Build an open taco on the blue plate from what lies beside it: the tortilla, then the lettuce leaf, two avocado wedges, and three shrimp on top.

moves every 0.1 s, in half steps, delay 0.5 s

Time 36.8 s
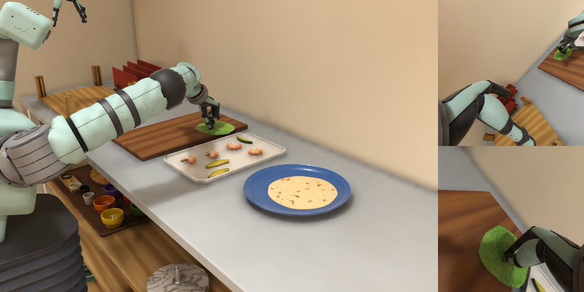C523 R485635598501600501572499569000t511538604i514545606m505537555e465577507 L377555634500600500419500442081t513510603i518411604m503410605e297551603

R455500481
R454500478
R454500478
R453500480
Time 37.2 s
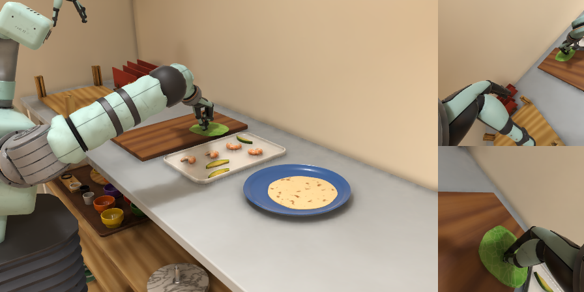C523 R479635596501600501572499569000t511538604i514545606m505538553e465575505 L377555634500600500419500442081t513510603i518411604m503410605e297551603

R453502480
R454502478
R454500478
R453500480
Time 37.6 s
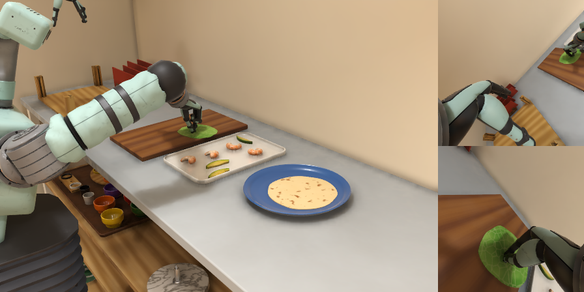C523 R470635591501600501572499569000t511538604i514545606m505538553e465572503 L377555634500600500419500442081t513510603i518411604m503410605e297551603

R453500480
R454500478
R454500478
R454500478
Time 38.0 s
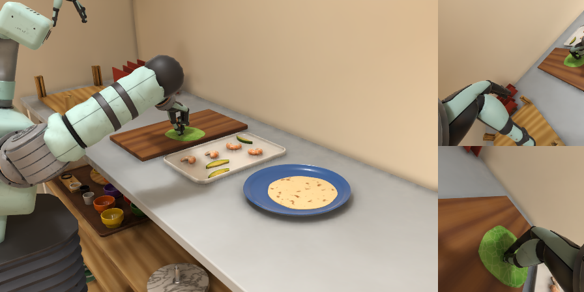C523 R461635587501600501572499569000t511538604i514545606m505538553e465569502 L377555634500600500419500442081t513510603i518411604m503410605e297551603

R453500480
R453500480
R454500478
R454500478
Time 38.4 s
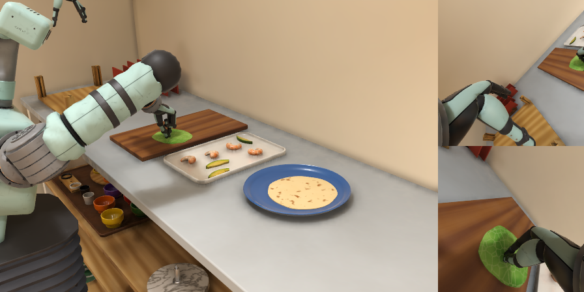C523 R451635583501600501572499569000t511538604i514545606m505538553e463566501 L377555634500600500419500442081t513510603i518411604m503410605e297551603

R453502480
R453502480
R455500481
R461500482
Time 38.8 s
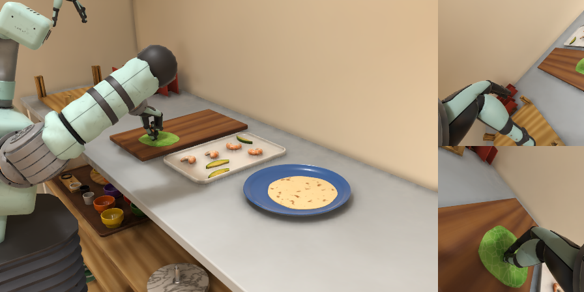C523 R442635579501600501572499569000t511538604i514545606m505538553e461563502 L377555634500600500419500442081t513510603i518411604m503410605e297551603

R467500484
R476500488
R482502489
hold
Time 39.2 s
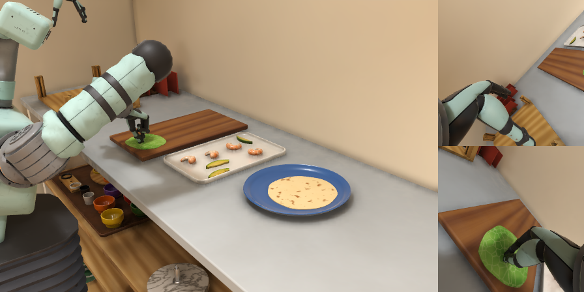C523 R433635574501600501572499569000t511538604i514545606m505538553e459561504 L377555634500600500419500442081t513510603i518411604m503410605e297551603

hold
hold
R499488498503502495500t502508497i501491496
R495476495509502490500t501497500i500500499m500499504
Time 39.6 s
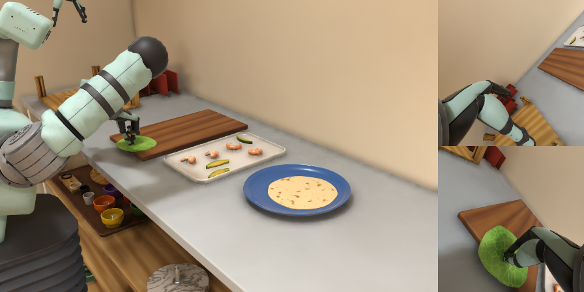C523 R427635572501600501572499569000t511538604i514545606m505538553e456559506 L377555634500600500419500442081t513510603i518411604m503410605e297551603

R490466491515504483500t501484501i499512500m500498506
R486460488518506478500t501481500i499515500m500499505
R481458487518504476500
R475460484518504476500m500500502
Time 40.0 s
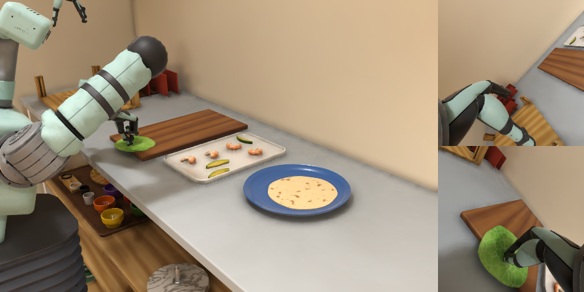C523 R426634571501600501572499569000t511538604i514545606m505538553e456559506 L377555634500600500419500442081t513510603i518411604m503410605e297551603

R473462483518504476500m500500502
R473464483518504478500m500500502
R479472484513504483500m500500502
R488482489509504490500
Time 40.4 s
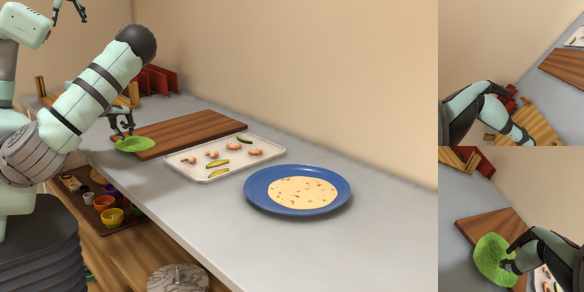C523 R424627570515598513573480566010t512524605i513556605m505536558e451552506 L377555634500600500419500442081t513510603i518411604m503410605e297551603

R491488494506502493500
R495490495503500495500m500501501
R497494495
hold
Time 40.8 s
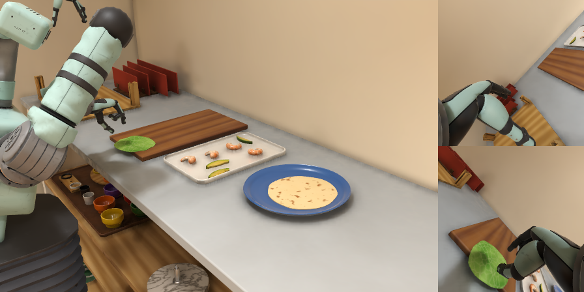C523 R419619567531591526570459559017t512518604i513561605m505536561e438543508 L377555634500600500419500442081t513510603i518411604m503410605e297550603

hold
hold
R498520500
R498546500
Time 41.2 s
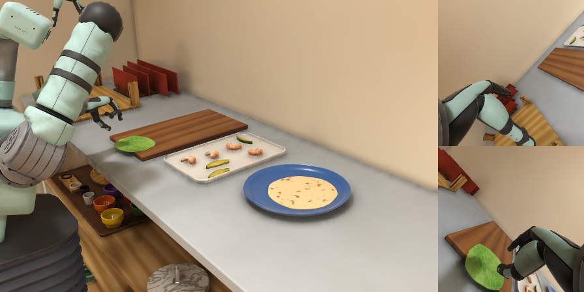C523 R418617566536589529568454557018t512518604i513561605m505536562e433540509 L377555634500600500419500442081t513510603i518411604m503410605e297550603

R500558500500502498500
R502558500
R500546500
R502532500
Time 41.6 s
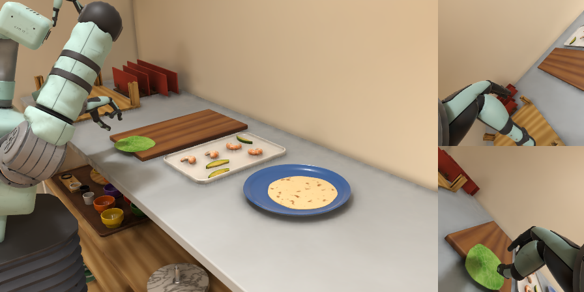C523 R418618566536589529568454557018t512518604i513561605m505537562e433540509 L377555634500600500419500442081t513510603i518411604m503410605e297550603

R504526501
R506522501
R507510504e513516507
R509502504
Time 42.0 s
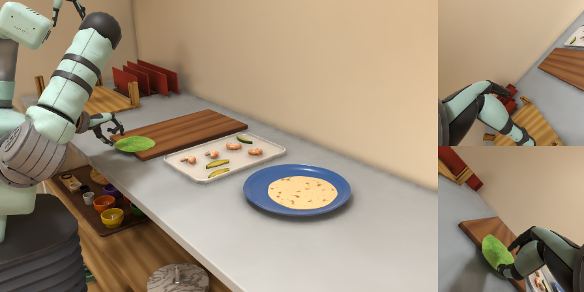C523 R418631567537588529568453556018t512518604i513561605m505537562e429546518 L377555634500600500419500442081t513510603i518411604m503410605e297550603

hold
Rt500499501
hold
hold
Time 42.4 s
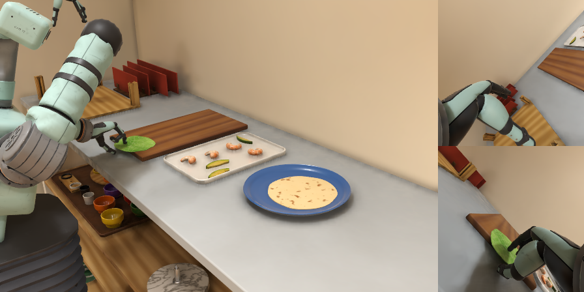C523 R419636568537588529568453556018t512518604i513561605m505537562e429551523 L377555634500600500419500442081t513510603i518411604m503410605e297550603

R500496498t500501500i500497500
Rt500505500i500495500
R500494498i500495500
Rt500505500i500495500
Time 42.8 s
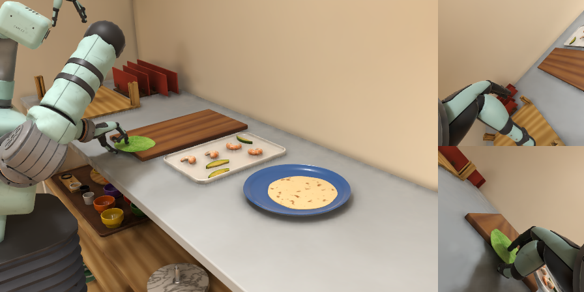C523 R420636569536588529568453556017t513519604i513561605m505537562e430552523 L377555634500600500419500442081t513510603i518411604m503410605e297550603

R499494498t500504500i500495500
R499494498t500504500i500495500
Rt500504500i501494500
Rt500505500i501494500
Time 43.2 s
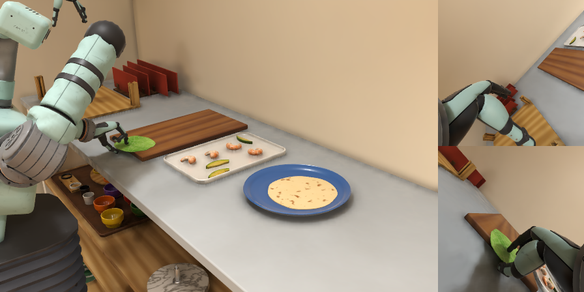C523 R420636569536588529568453556013t513522605i513558605m505537562e430552523 L377555634500600500419500442081t513510603i518411604m503410605e297550603

R499496498t500505500i501494500
Rt500505500i501494500
Rt500505500i501494499
R501494496502500500500t500505500i501494499
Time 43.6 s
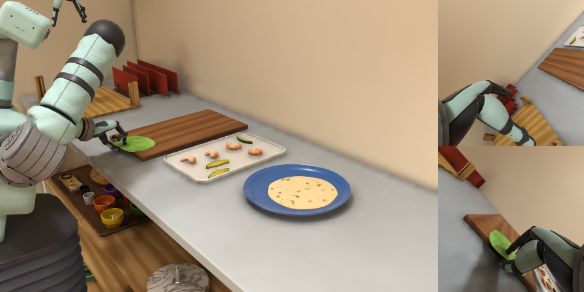C523 R420636569537588529568453556005t513527605i513552606m505537562e430551522 L377555634500600500419500442081t513510603i518411604m503410605e297550603

R502478499t500506500i501494498
R506458501t500507499
R511438505i500496499
R518424511t501511496i501492497m500500499
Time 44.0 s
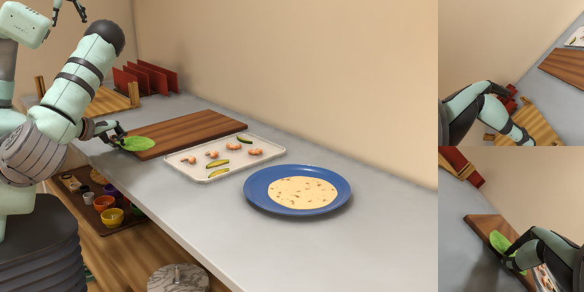C523 R420635569537588529568453556000t513532605i514545606m505537562e430551522 L377555634500600500419500442081t513510603i518411604m503410605e297550603

R523412516t501515495i501488495m500500497
R527406517t501516494i502486494
R523416514m500500497e522480446
R518436511m500500497
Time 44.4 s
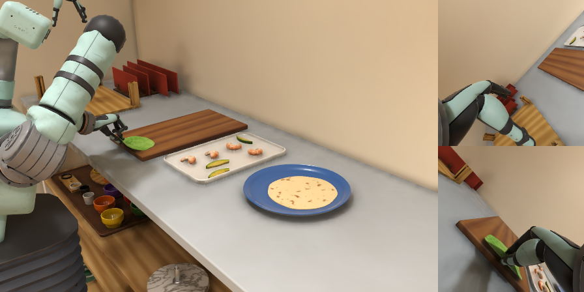C523 R421629570536588530568453556000t513533606i515543605m505537562e432548519 L377555634500600500419500442081t513510603i518411604m503410605e297550603

R509464504
Rm500500497
R499496498
Rm500500498
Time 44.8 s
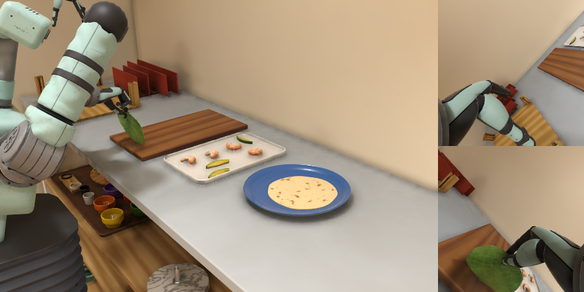C523 R426611574536588530568453556000t511534605i514543605m505537560e436540506 L377555634500600500419500442081t513510603i518411604m503410605e297550603

Rm500500498
Rm500500498
hold
Rm500501498
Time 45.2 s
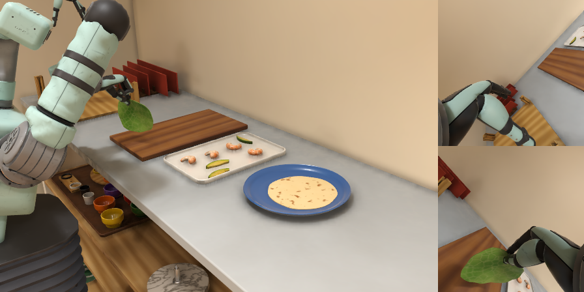C523 R428604575536588530568453556000t510537604i514543605m505537556e438538501 L377555634500600500419500442081t513510603i518411604m503410605e297551603

Rm500501499
hold
hold
hold
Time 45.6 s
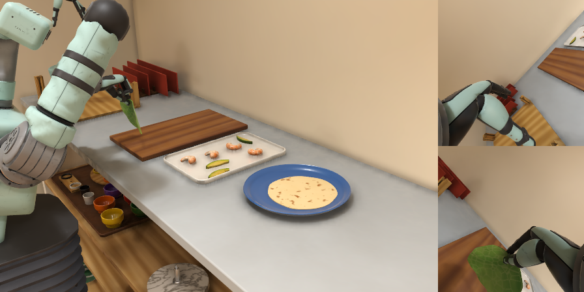C523 R428604575536588530568453556000t510537604i514543605m505537554e438538501 L377555634500600500419500442081t513510603i518411604m503410605e297551603

hold
hold
hold
hold
